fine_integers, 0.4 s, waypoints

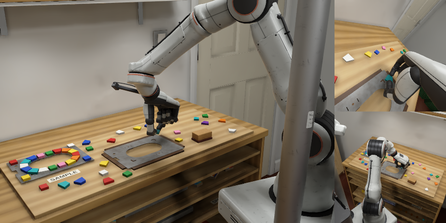R 589 216 45, 1 -1 -100, 66 -75 1, 8, tips 24 45 154, 25 85 156, 9 65 89, -15 61 80, -31 59 72. Base. Camera -536 608 550, 88 -34 -33, -36 -93 -1
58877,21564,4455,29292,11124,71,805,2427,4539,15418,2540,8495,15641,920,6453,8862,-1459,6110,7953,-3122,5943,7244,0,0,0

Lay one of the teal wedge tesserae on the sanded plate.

50114,30300,4478,27748,14749,-49,0,2480,5207,15164,2654,7836,15361,923,6456,8853,-1493,6160,7913,-3058,5934,7245,-23,2,0
